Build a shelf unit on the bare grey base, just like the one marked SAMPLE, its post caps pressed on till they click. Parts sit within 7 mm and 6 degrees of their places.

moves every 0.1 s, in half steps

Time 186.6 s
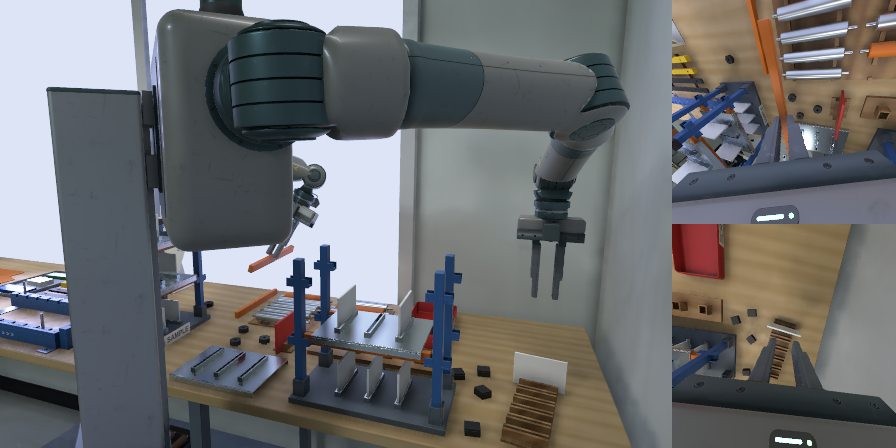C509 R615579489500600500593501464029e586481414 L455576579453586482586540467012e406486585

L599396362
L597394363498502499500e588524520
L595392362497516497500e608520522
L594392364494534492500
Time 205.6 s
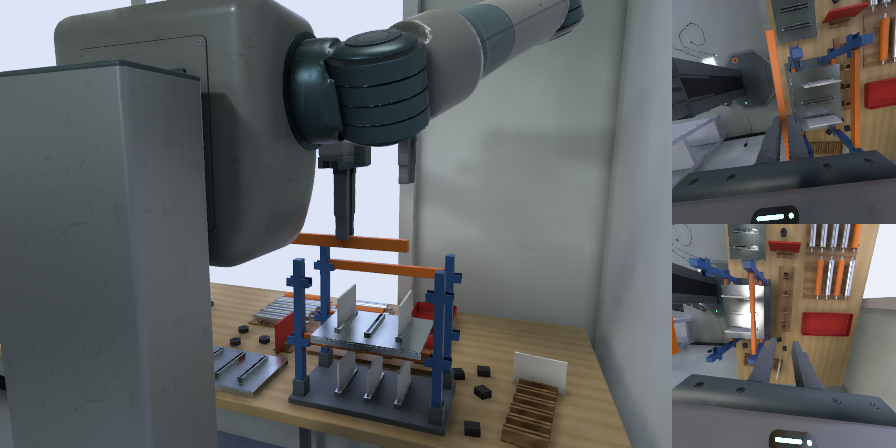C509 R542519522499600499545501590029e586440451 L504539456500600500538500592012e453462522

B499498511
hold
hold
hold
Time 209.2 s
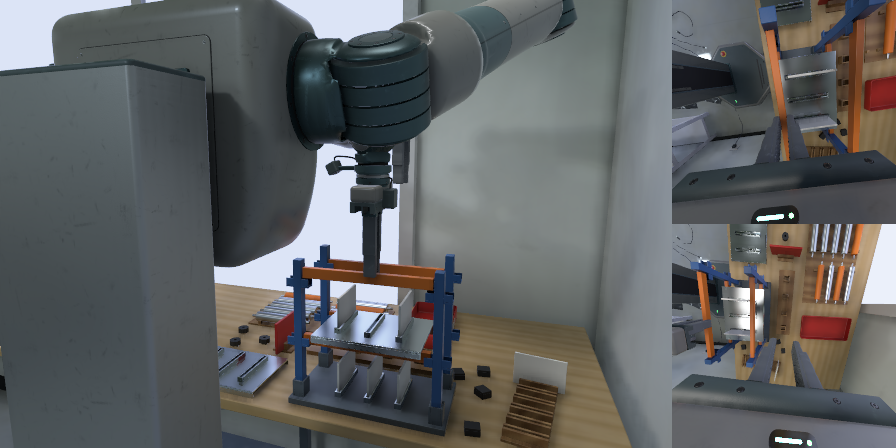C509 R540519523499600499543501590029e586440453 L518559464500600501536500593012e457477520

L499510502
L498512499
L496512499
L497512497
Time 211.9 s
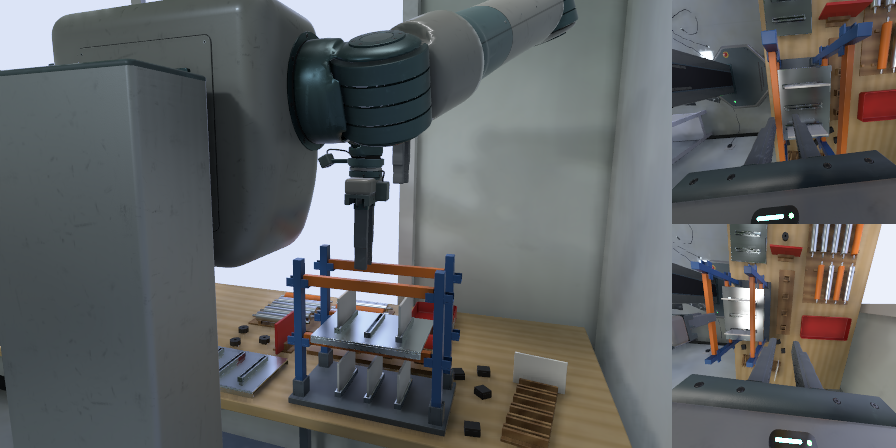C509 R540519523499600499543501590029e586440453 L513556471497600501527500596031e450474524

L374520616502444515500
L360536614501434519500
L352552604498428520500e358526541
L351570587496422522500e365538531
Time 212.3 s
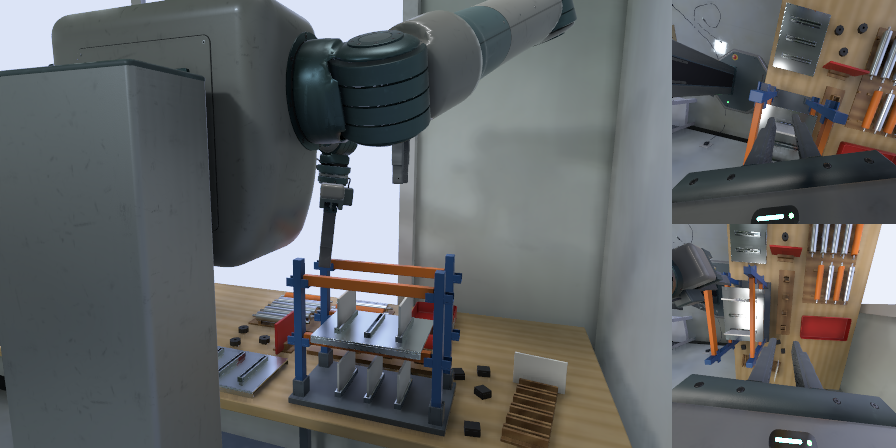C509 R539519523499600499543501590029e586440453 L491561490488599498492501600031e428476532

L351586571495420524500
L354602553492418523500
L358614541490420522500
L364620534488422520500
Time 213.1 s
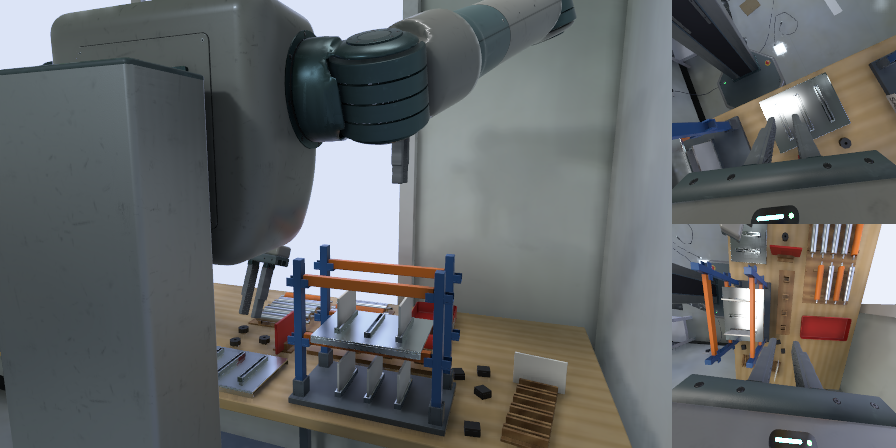C509 R539519523499600499543501590029e586440453 L447598506480593469417501556031e384500532

L418610525490454506500e433558473
L448590516495470505500
L471570508
L489546501500494500500
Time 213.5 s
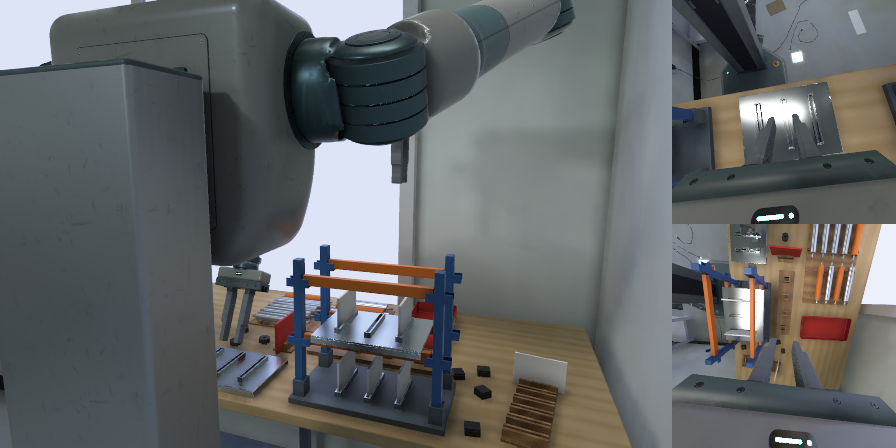C509 R539519523499600499543501590029e586440453 L437614510484591460408501538031e375508528

hold
hold
hold
hold
hold
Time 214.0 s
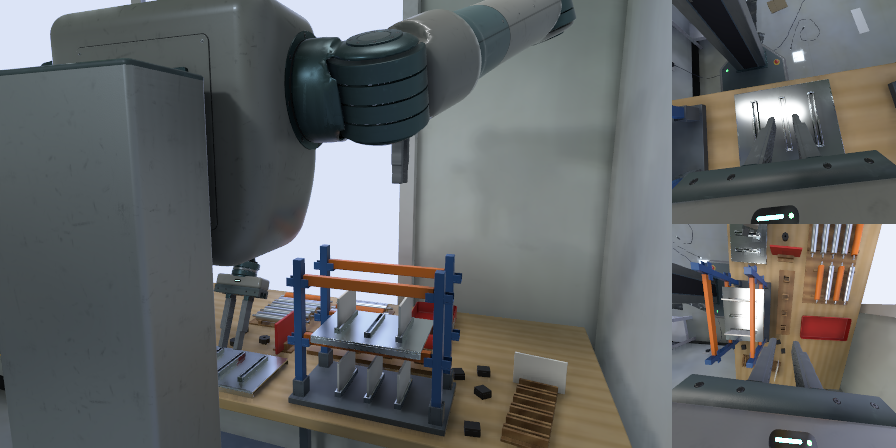C509 R539519523499600499543501590029e586440453 L436618510485591460407501537031e375510528

hold
L503498497
hold
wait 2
L501498498
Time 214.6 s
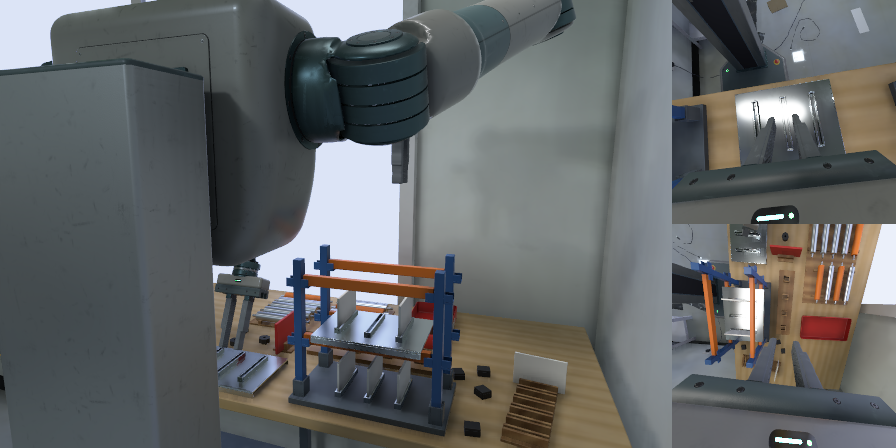C509 R539519523499600499543501590029e586440453 L436618510485591460407501537031e375510528

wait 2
L497518495501498502500
L495538495501496502500
L495550495
L499548498
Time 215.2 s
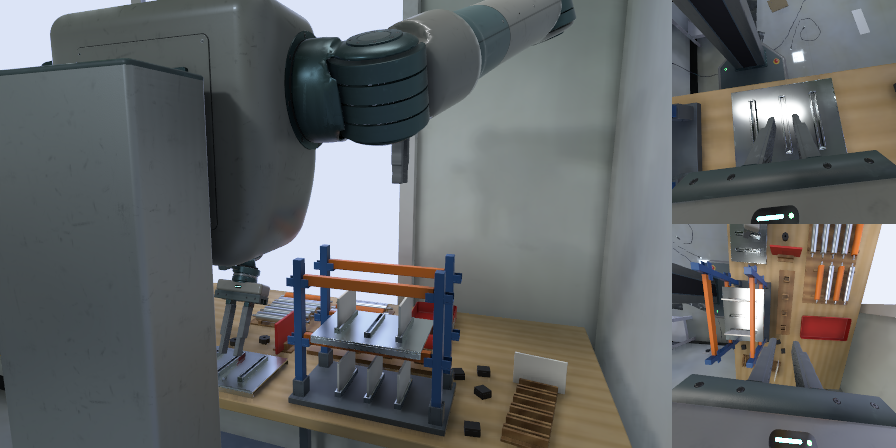C509 R539519523499600499543501590029e586440453 L436623509485591460407500536031e376513527

L500532500500498500500
L499516498
hold
L501500498502500501469
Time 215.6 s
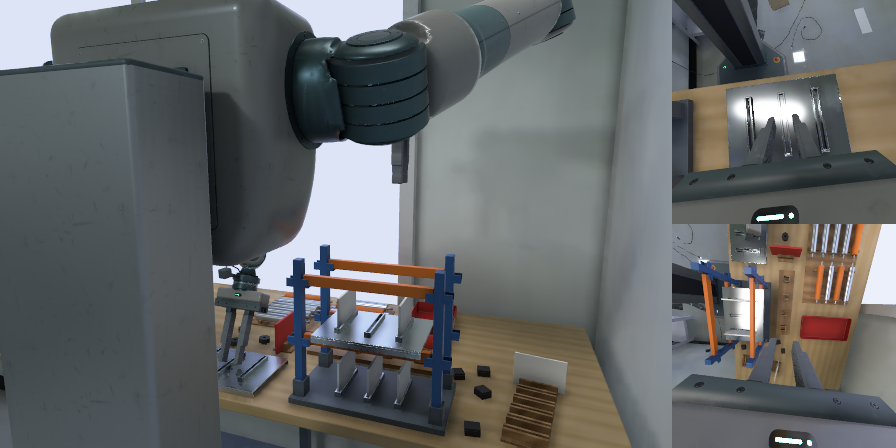C509 R539519523499600499543501590029e586440453 L436627509485590460406500535031e377516527

hold
L501500498
L501500498500500500500
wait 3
R525506499 L501470498
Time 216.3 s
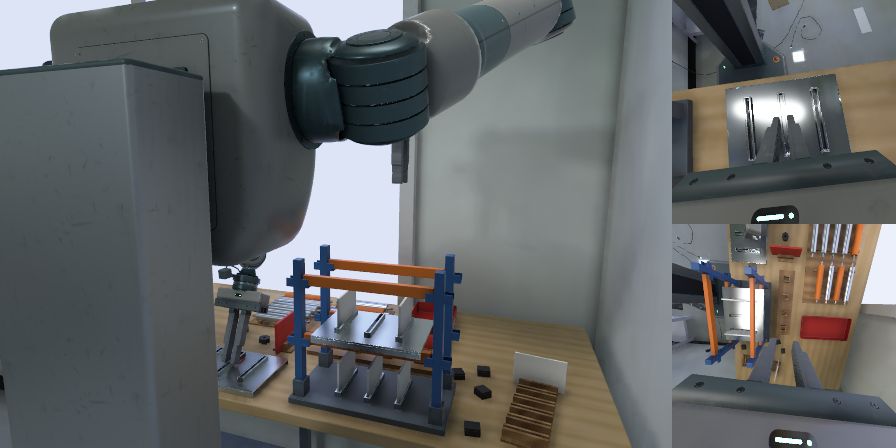C509 R539519523499600499543501590029e586440453 L436627509485591460406500535013e378516527

R556516499 L501436498
R602528500 L501388498
R637540499 L504350495e468412516
R665548498 L504322493e467396516
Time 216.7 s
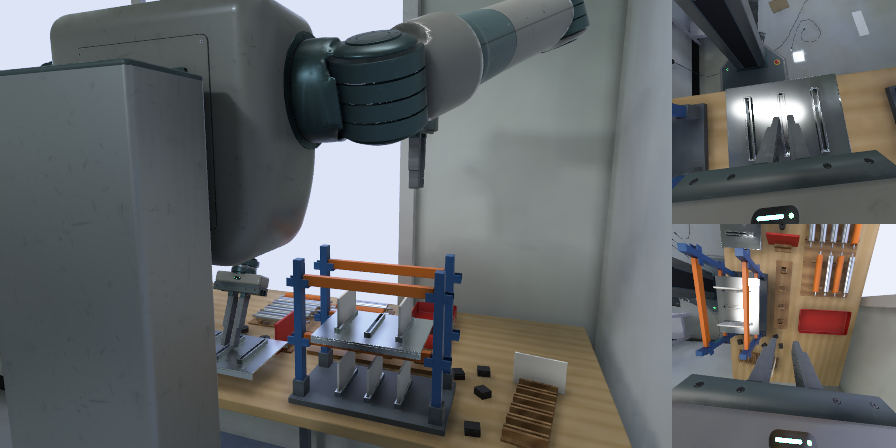C509 R552523524499600499543501590029e592445449 L436613510485591461406500535013e373507528

R677552500 L507308490
R680554501e542552468 L512302487
R676552502e534550476 L517302482
R663548502e523544486 L525310476
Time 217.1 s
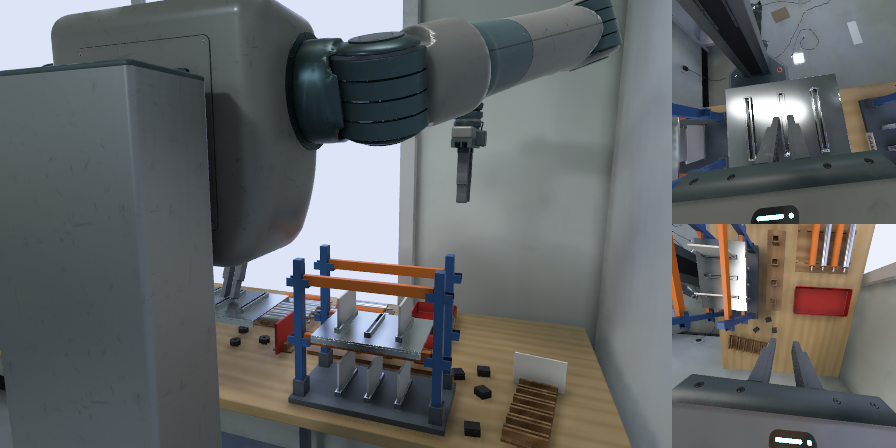C509 R582532525499600499543502590029e600453442 L438582508485591461406500535013e368490530

R643542501 L533322470
R610532500 L545348465
R579522499 L554372461
R544512500 L563400462
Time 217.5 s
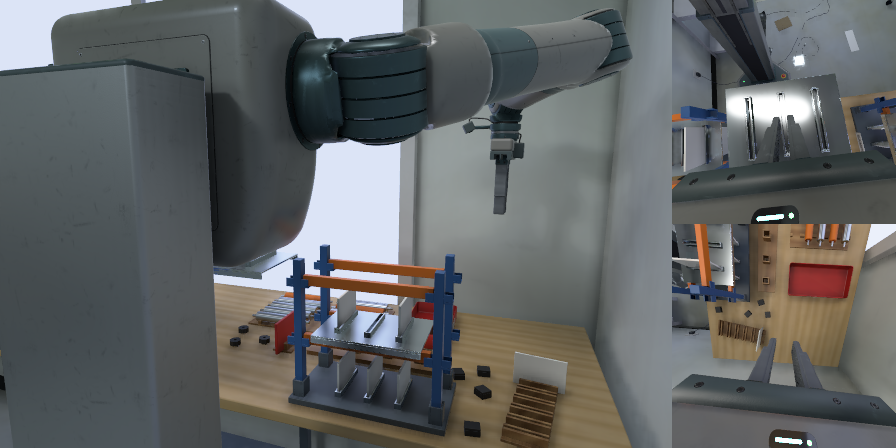C509 R602538525499600499543502590029e602459440 L445555503485591461406500535013e372476531

R521504500 L568418465e573456514
L574434467e577458513
L580442468
L588448467501502498500
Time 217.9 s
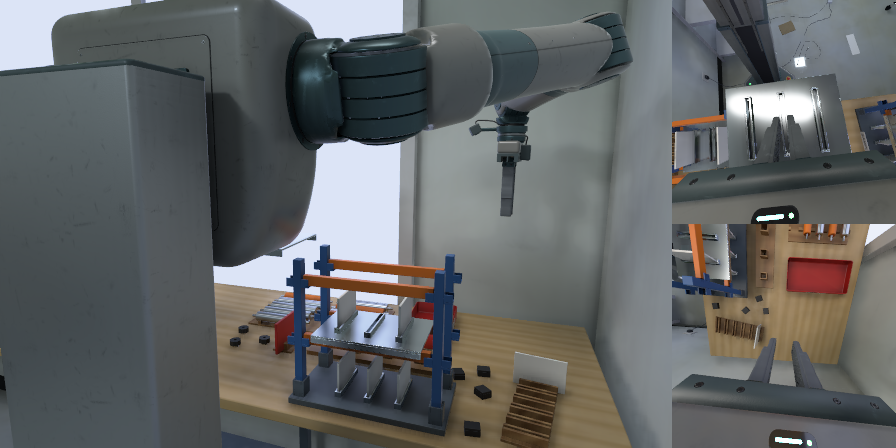C509 R605539525499600499543501590029e603460440 L457544498484591460406499535013e384469533

L598452467
L618456463
L640462460
L657474459
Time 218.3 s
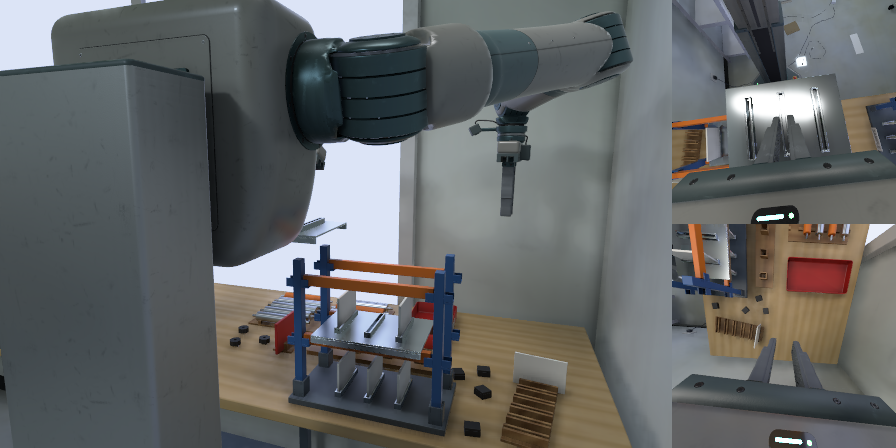C509 R605539525499600499543501590029e603460440 L475536492484591461407499536013e403464534

L663488459
L653502460
L634514465
L610522471499500498500
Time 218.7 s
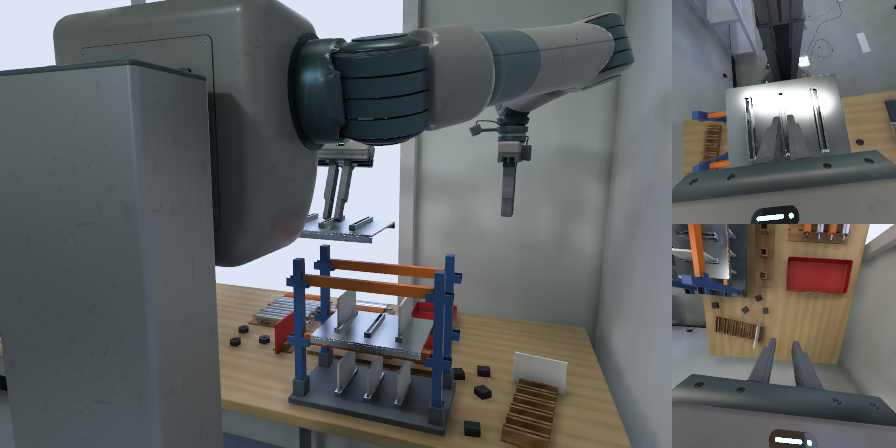C509 R605539525499600499543501590029e603460440 L502536486484591461407499536013e429465530

L591528478
L576532482
L564538485
L554548486
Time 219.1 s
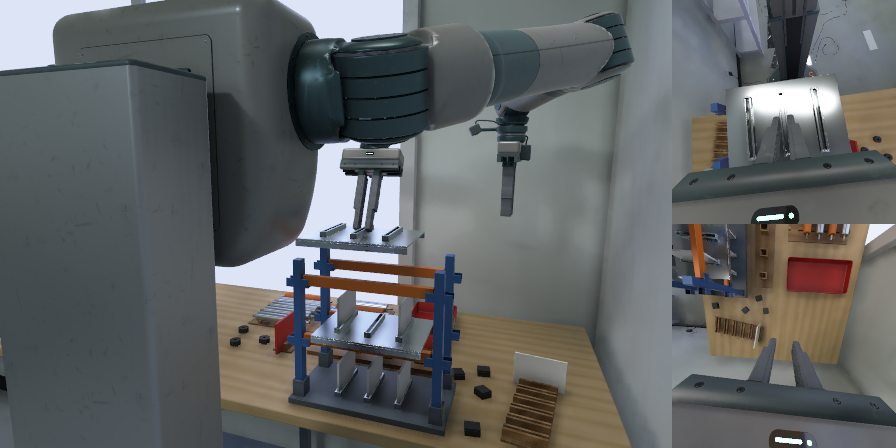C509 R605539525499600499543501590029e603460440 L516541483484590460407500536013e443470526

L543554489
L525556492
L511552497
L501536498
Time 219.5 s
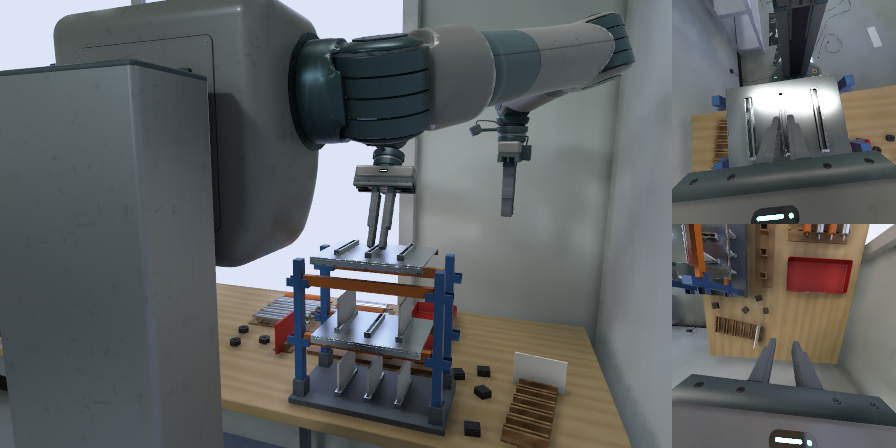C509 R605539525499600499543501590029e603460440 L522551481484590460407500536013e449476524

hold
hold
hold
hold
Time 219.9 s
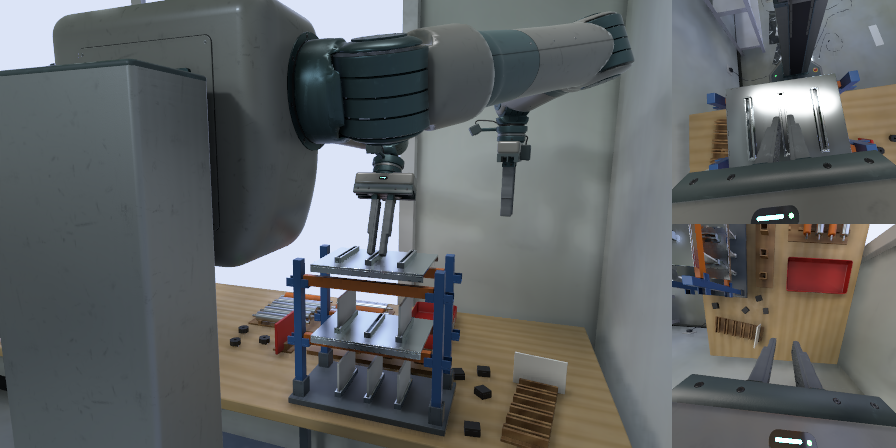C509 R605539525499600499543501590029e603460440 L522553481485590460407500536013e449477524

hold
hold
L494496500
hold
hold
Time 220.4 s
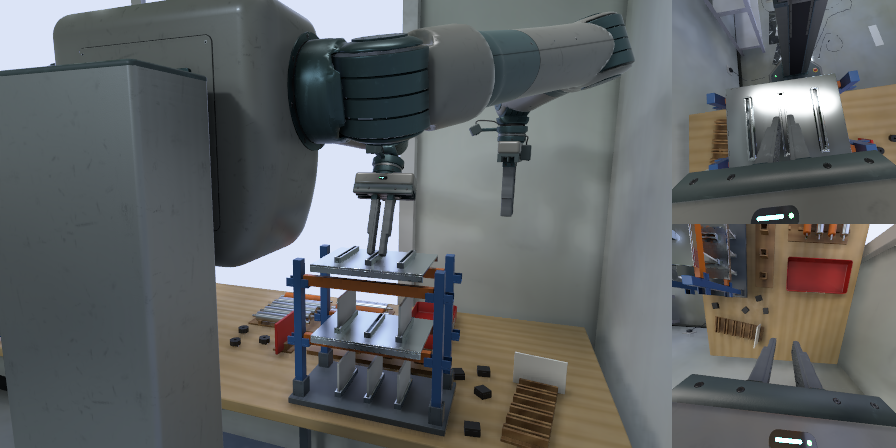C509 R605539525499600499543501590029e603460440 L522553482485590460407500536013e449477524

hold
hold
L496500499
L496504499502498501500
L496508499
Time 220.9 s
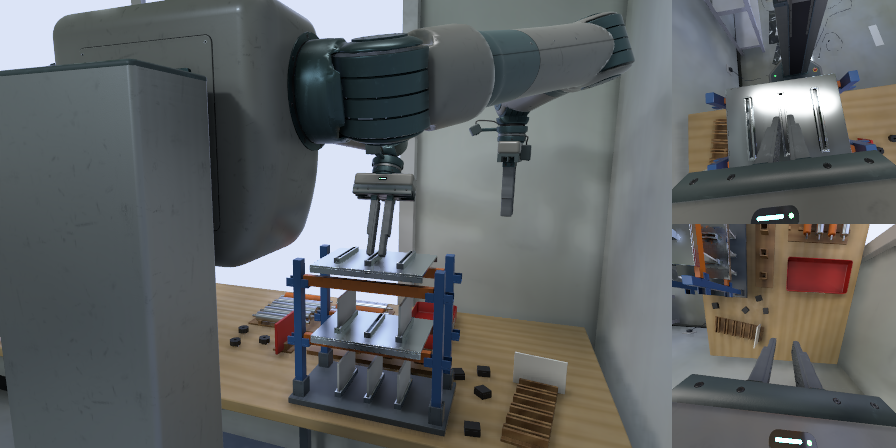C509 R605539525499600499543501590029e603460440 L522554482485591460407500536013e449477524

L496508499
L496508499
L496510499
L496510499
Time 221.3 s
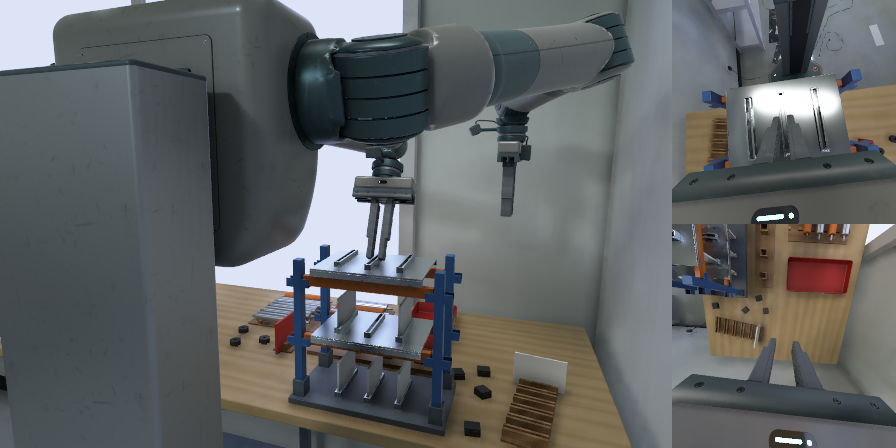C509 R605539525499600499543501590029e603460440 L521556482485591461406500535013e449478524

L498510499
L498510499
L497510497
L497510497
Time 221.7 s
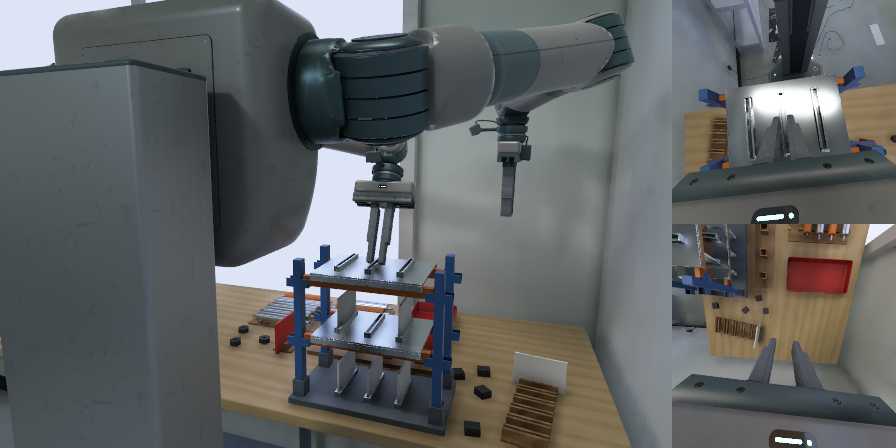C509 R605539525499600499543501590029e603460440 L522558482485591461406500535013e449480524

L497508497
L496506499
hold
hold
hold
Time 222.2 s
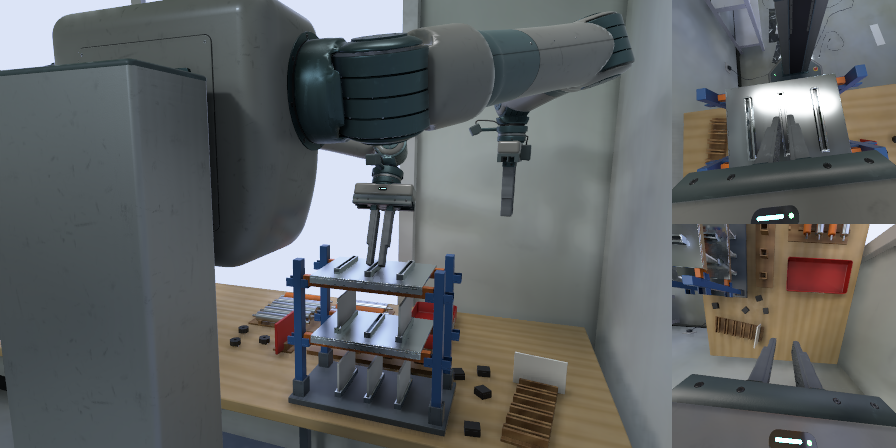C509 R605539525499600499543501590029e603460440 L522559482485591460406500535013e450481524

hold
L496502499500500500516
hold
hold
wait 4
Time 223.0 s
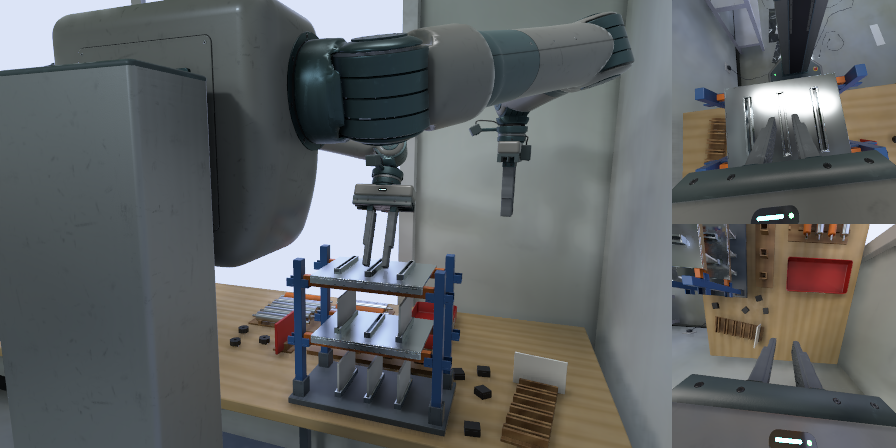C509 R605539525499600499543501590029e603460440 L521560482485591460406500535029e450481524

hold
R495500496500498500515 L497494497
R492522492500488500500 L497476497
R487552488500472500500 L496456501
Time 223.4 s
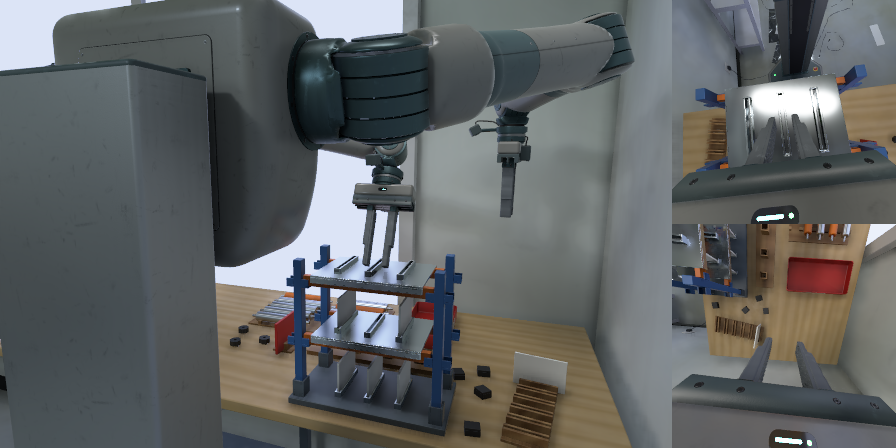C509 R605539525499600499542501591044e603460440 L521559482485591460406500535029e450480524

R483594481500448500500 L488450513
R477626473500426500500 L476456533
R472644465500408500500 L451464569
R470646460502400501500e513572491 L429466605e427478529
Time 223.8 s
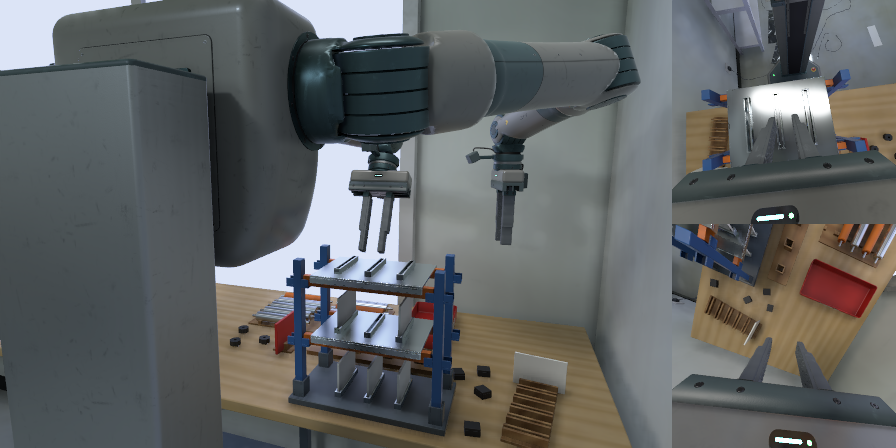C509 R602559521500600499506501600044e605470439 L518552486485591461406499535029e445476526

R471642456502396501500 L408468634
R469636454502394501500 L396472649
R468636452502394501500 L390480654
R467636453502394501500 L388492654
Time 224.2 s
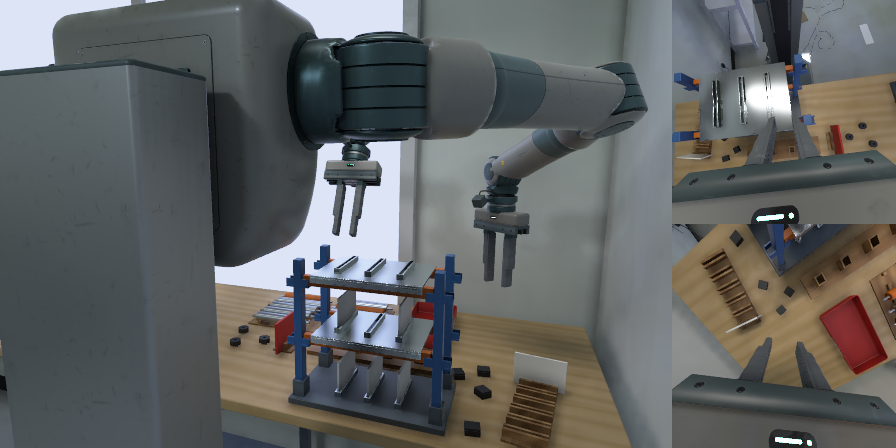C509 R597582514500600499448501586044e607481436 L503547510485591460406500535029e429473532

R465642453500396500500 L386516649
R462646456500398500500e486578515 L386538640
R464640465500410500500e480574519 L391554623
R468626472502426501500 L401556603
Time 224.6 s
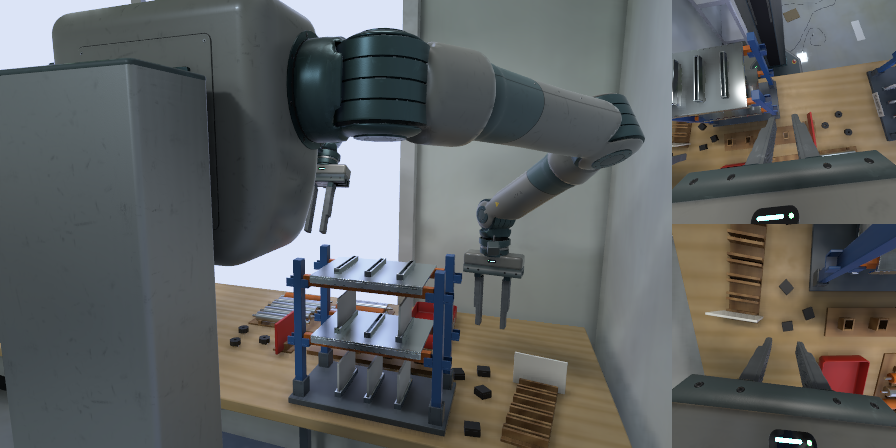C509 R592606508500600499410500544044e606493437 L485552534485590460406500535029e415476534

R478600481502452501500 L420548577
R487572488502474499500 L441534554
R495542495 L467518530
L482508512
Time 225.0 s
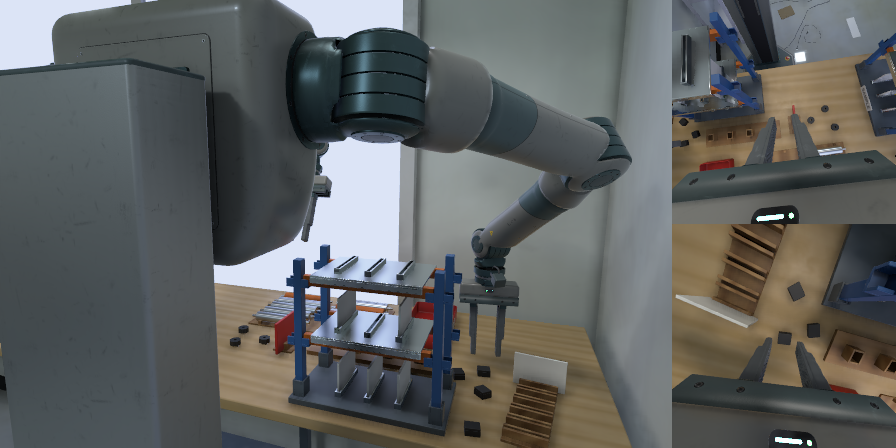C509 R590620505500600500403500523044e604501438 L475558545485590460406500535029e409480535

hold
R498500499500500500500
hold
hold
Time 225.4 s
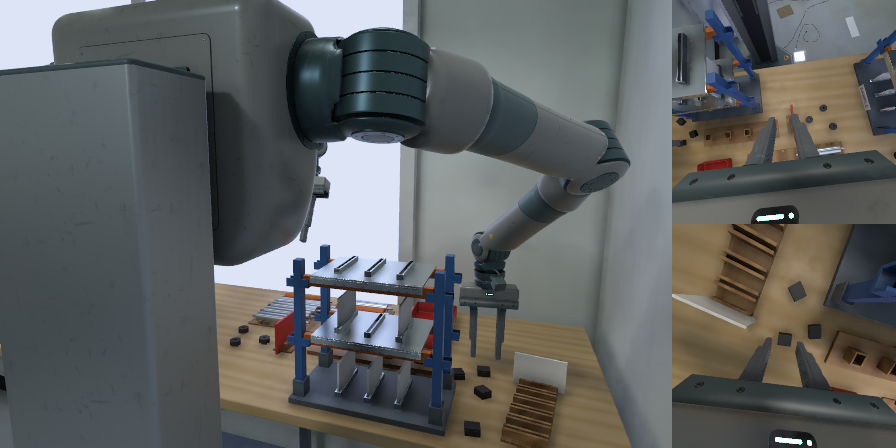C509 R590622505500600500403500523044e604502439 L474559545485591460406500535029e409480535

R499496498
hold
R499500498
R496520499500498500500
R496542501
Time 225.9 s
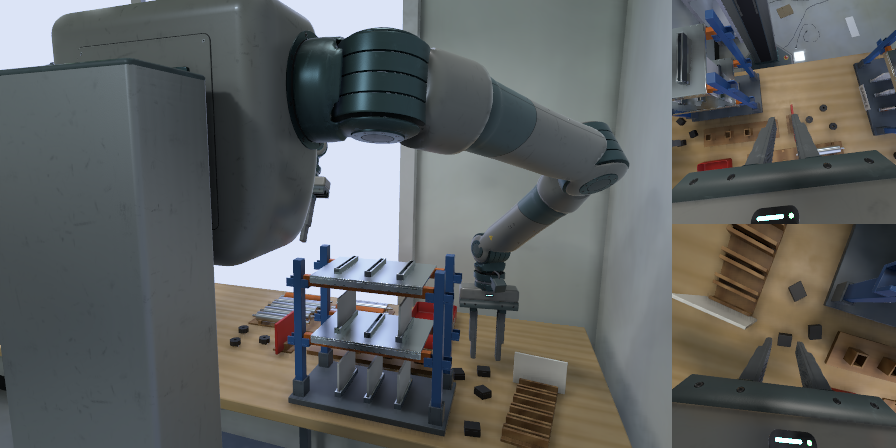C509 R590623505500600500403500523044e603502439 L474559545485591460406499535029e409480535

R496556499
R496554499
R496536499
hold
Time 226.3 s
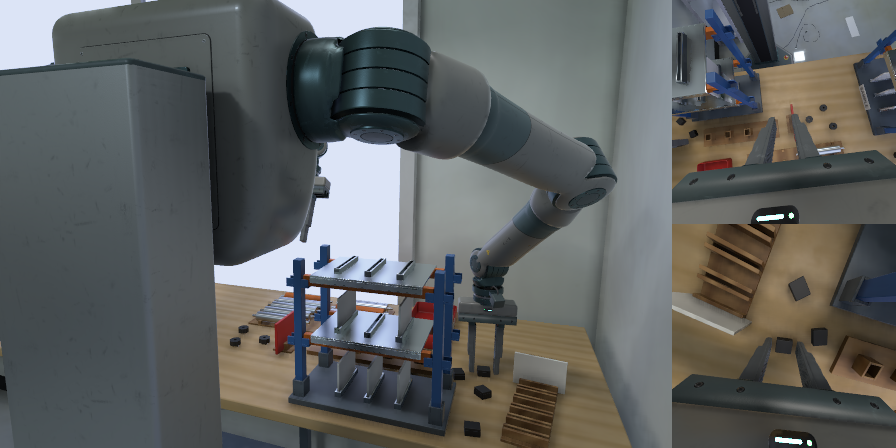C509 R589632506500600500403500522044e601508441 L474559545484591460406499535029e409480535

R499504498
R499500498500500500460
R499500498500500500460
R498500499500500500464
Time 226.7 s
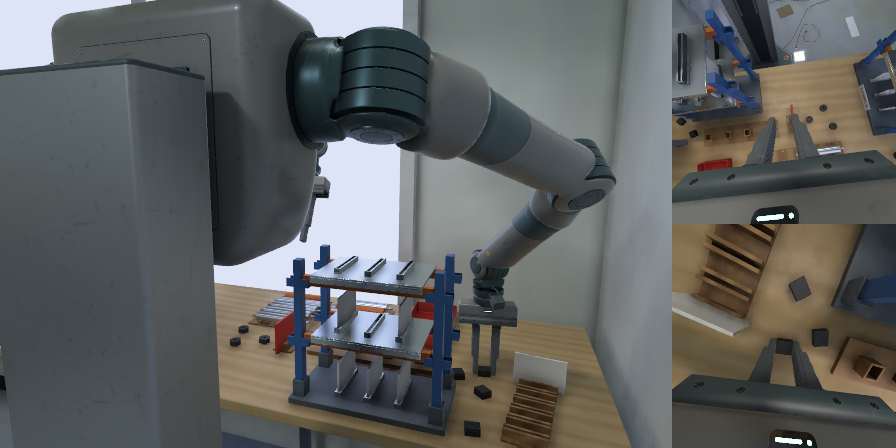C509 R589632506500600500403500522028e600509441 L474559545485591460406499535029e409480535

hold
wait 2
R497472497500498500500
R494442498500496500500
R480396505500488500500e519434497
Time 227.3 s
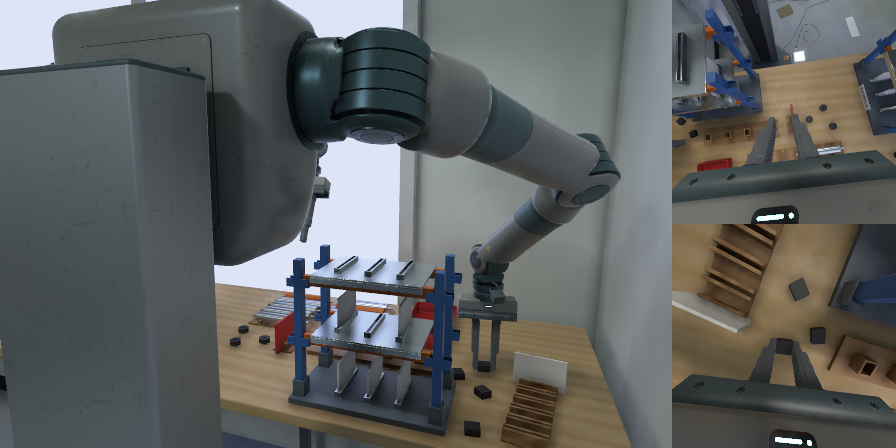C509 R589627506500600500402500521028e601507440 L474559545484590460406499535029e409480535

R462364510500478500500e521414498
R437342516500468500500e515404506
R420336517498460499500e504406516
R405334519498456499500e496410522
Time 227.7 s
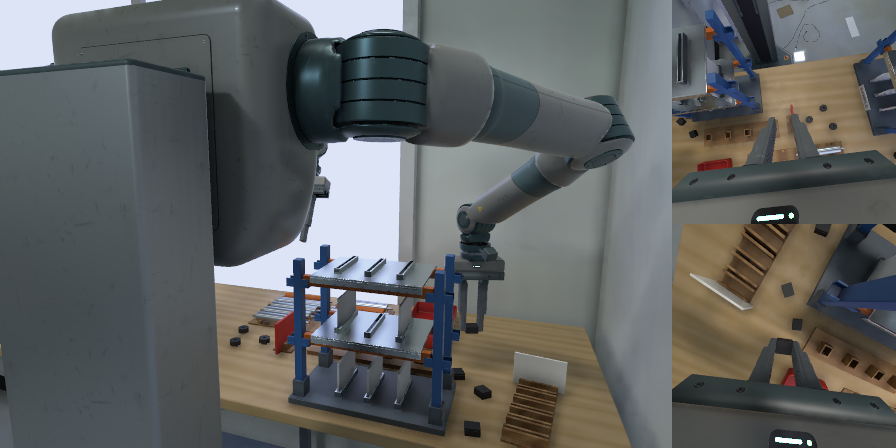C509 R579602509500600501400500503028e605492440 L474559545485591460406499535029e409480535

R397336519498452499500e488412530
R392340513498448499500e481414532
R388340508498446499500e476414533 Le508498500
R381346496498444501500e475416528
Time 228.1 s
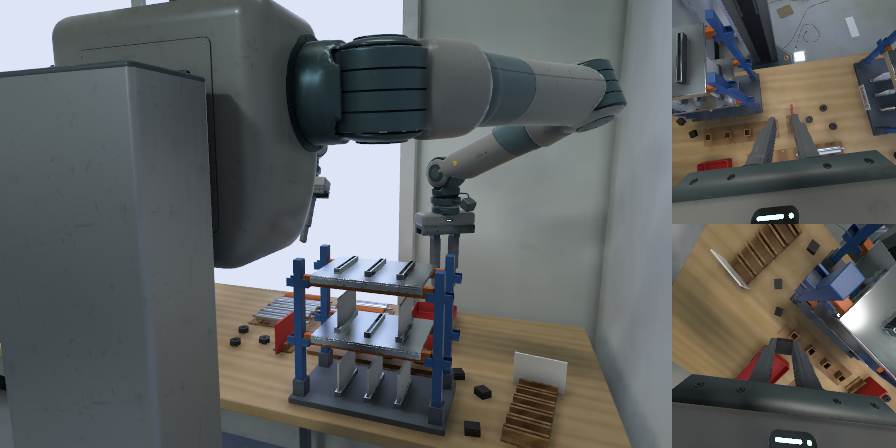C509 R562576511501600501403501474028e603477443 L474559545484590460406499535029e409480535

R376352484498442501500e470420531
R368366467498442501500e466424532
R359382454498442499500
R346404440500442500500
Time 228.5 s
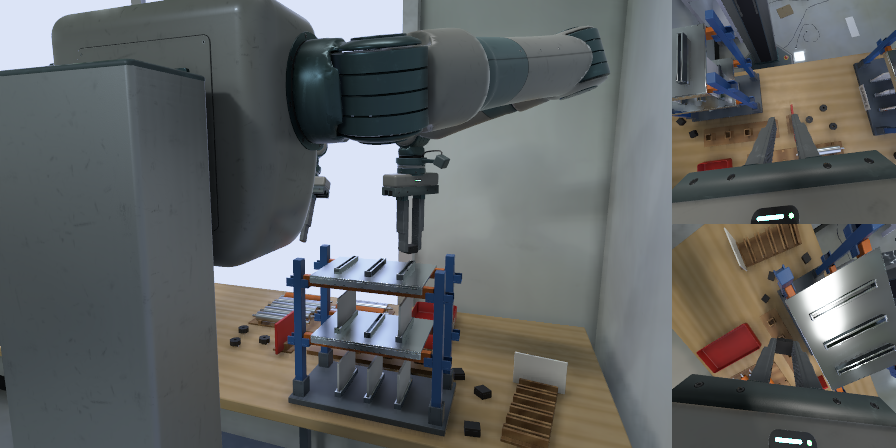C509 R540555506501600500417501444028e598463448 L474559545485591460406499535029e409480535

R338426432500444500500
R332446426498446501500e432462566
R328464423498448501500e414464578
R325478422498450501500
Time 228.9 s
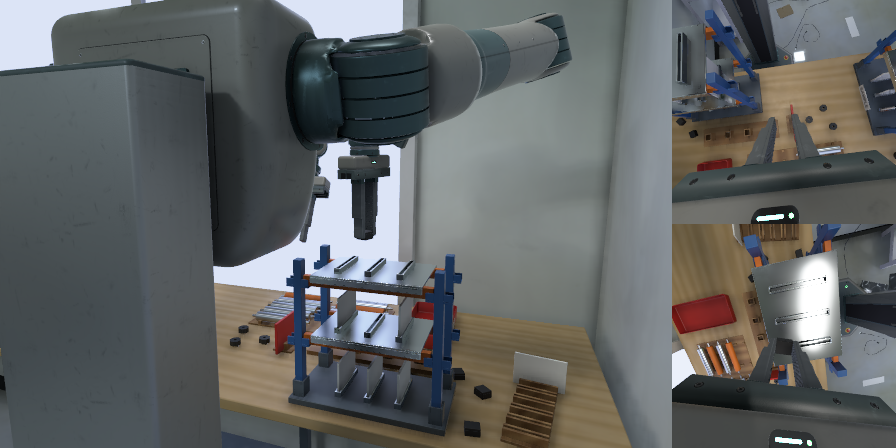C509 R517546497501600501435501424028e588455458 L474559545485591460406499535029e409480535

R325488422499454502500
R334496426499458502500
R350502433499464502500e380494579
R378506445499474502500e393500563
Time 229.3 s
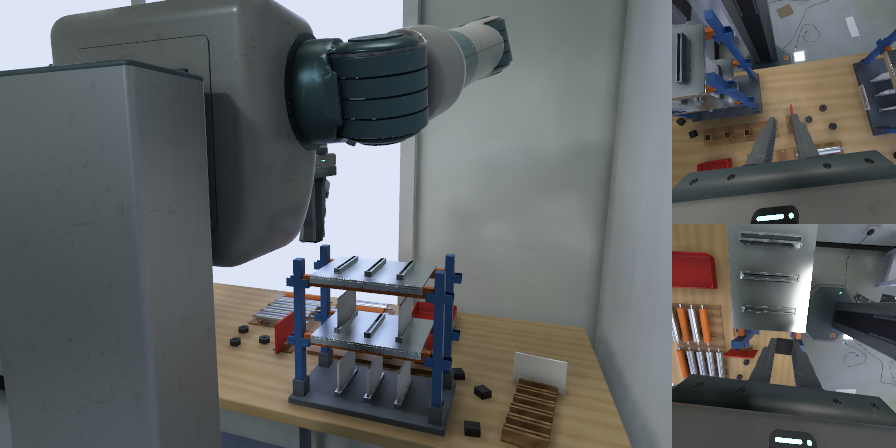C509 R487545484501600501458501409028e568452472 L474559545485591460406500535029e409480535

R408510458499482502500
R444520472499488502500
R473528484
R491524493
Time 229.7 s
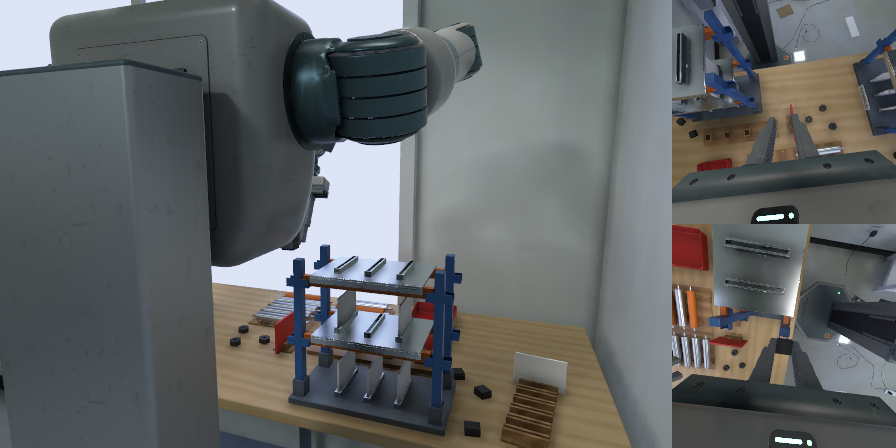C509 R477549480501600500464501407028e557453479 L474559545485591460406500535029e409480535

hold
hold
hold
hold
hold
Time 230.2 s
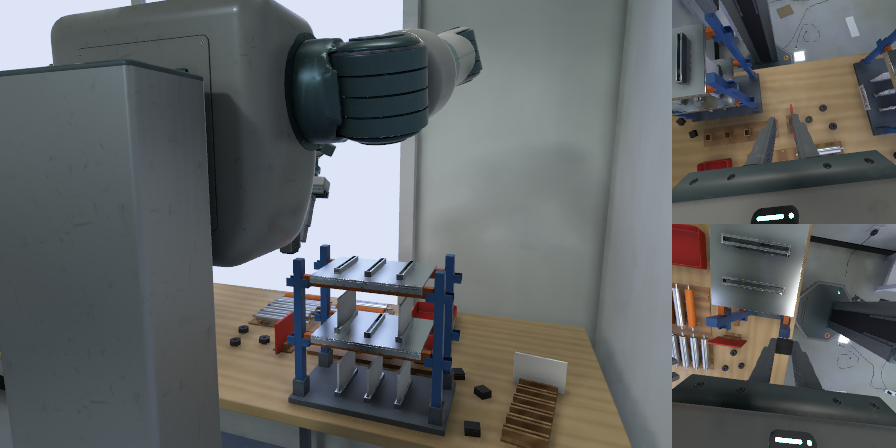C509 R477550480500600500464500407028e557455479 L474559545485591460406500535029e409480535

hold
R503500497
hold
hold
hold
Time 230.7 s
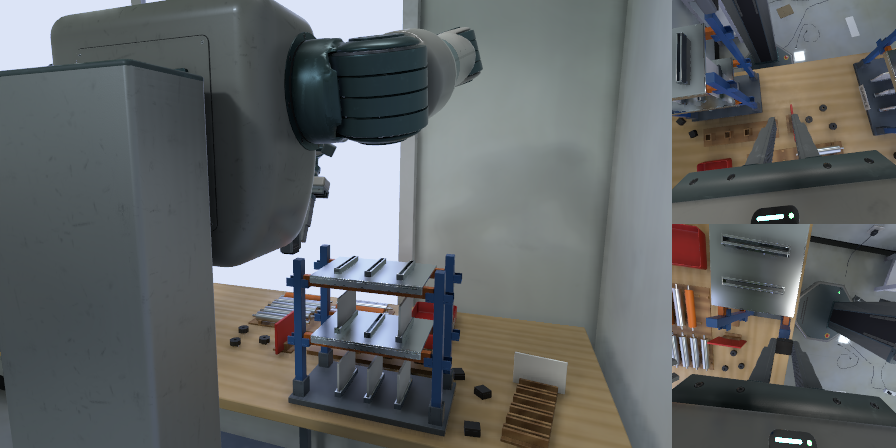C509 R477550480500600500464500407028e557455479 L474559546485591460406500535029e409480535

hold
R503498497
R507500496
R512502493
R514502494498500499500
R514502494
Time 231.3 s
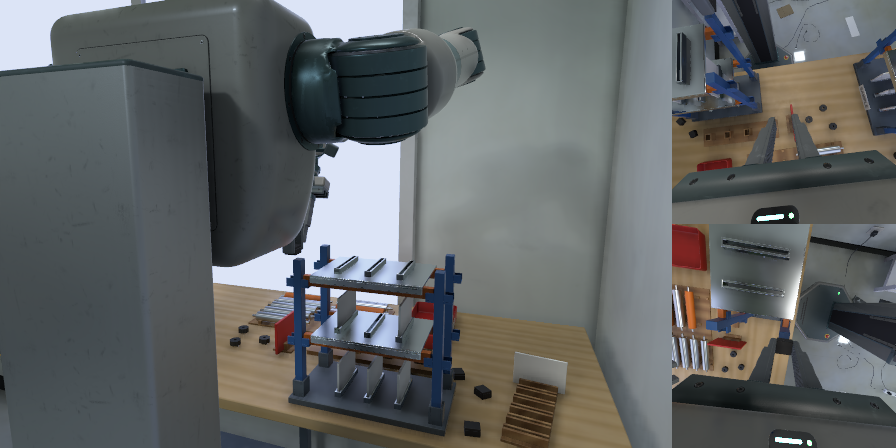C509 R479550479500600500464500407028e558455479 L474559545485591460406500535029e409480535

R514502494
R512504493
R512504493
R510506494
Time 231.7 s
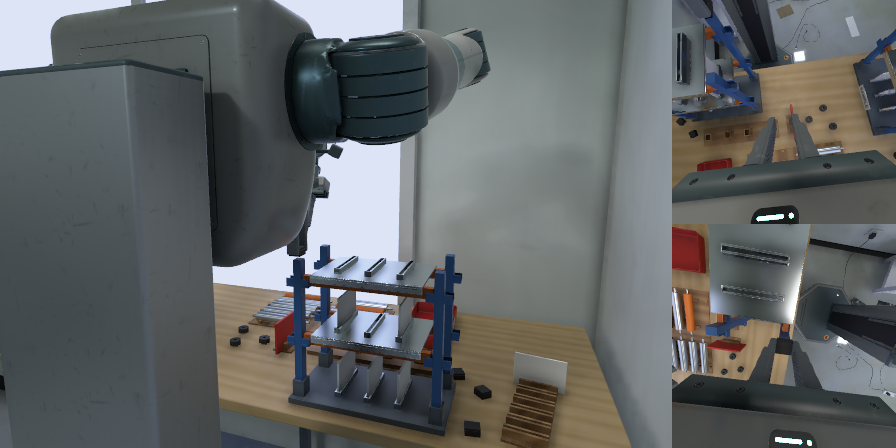C509 R481551479501600499464500407028e560456478 L474559545485591460406500535029e409480535

R505510495
R503512497
R501514496
R501514498
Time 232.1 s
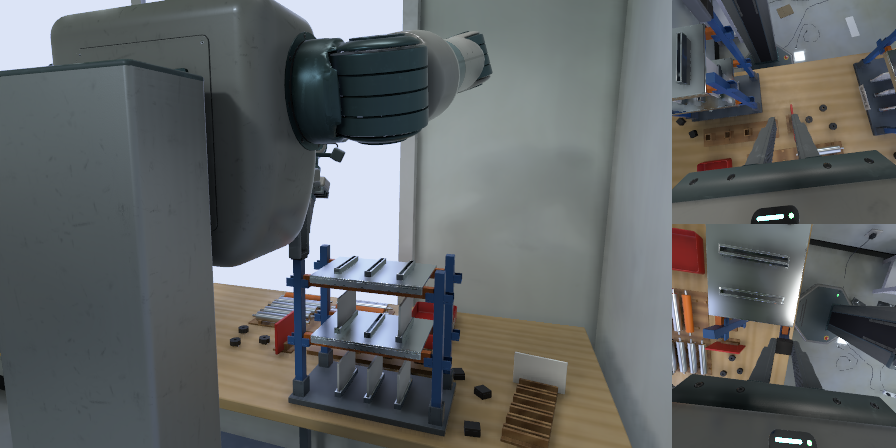C509 R482553479501600499464500407028e561457478 L474559545485591460406500535029e409480535

R499514498
R501514496
R501512496
R501512496
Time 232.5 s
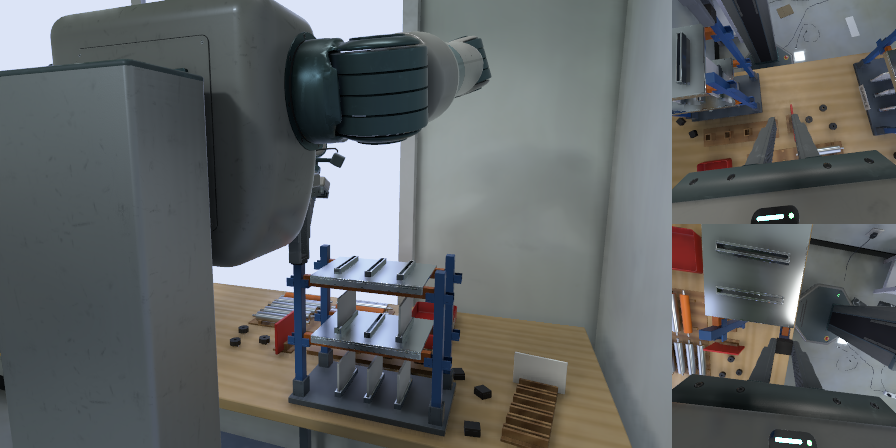C509 R482556478501600499464500407028e561459479 L474559545485591460406500535029e409480535

R499512498
R501516496
R501522496
R501500498500500500500
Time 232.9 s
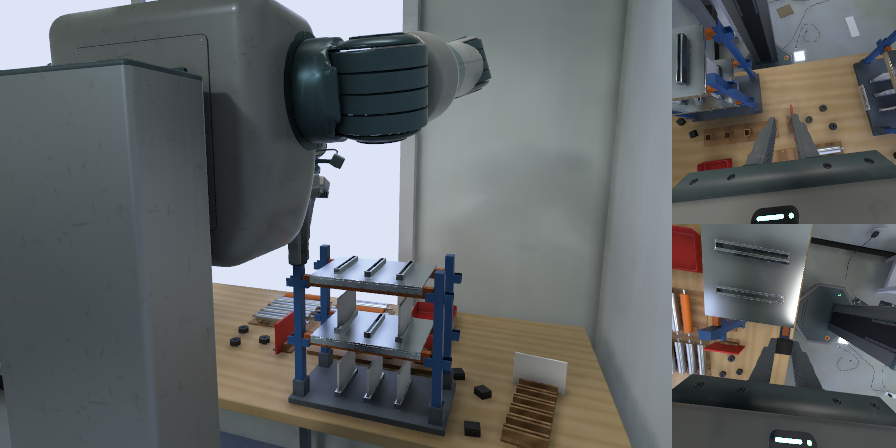C509 R482556479500600500464500407028e561460479 L474559545485591461406500535029e409480535

hold
hold
hold
hold
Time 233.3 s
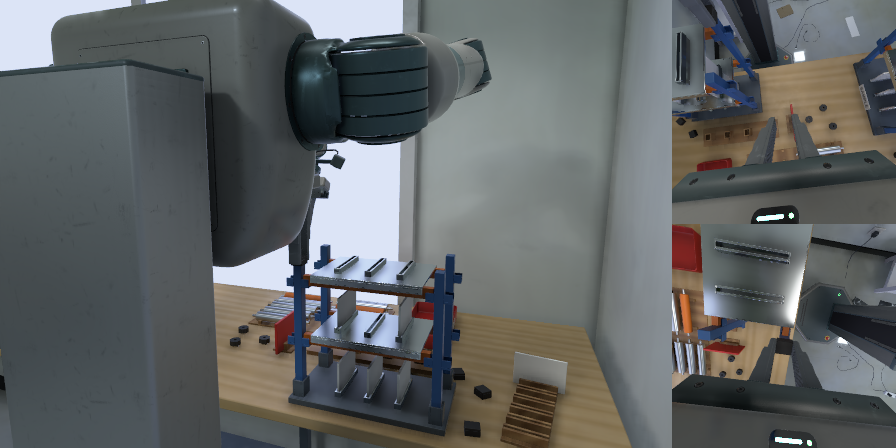C509 R482556479500600500464500407028e561460479 L474559546485590460406500535029e409480535

hold
R501498496500500500515
hold
hold
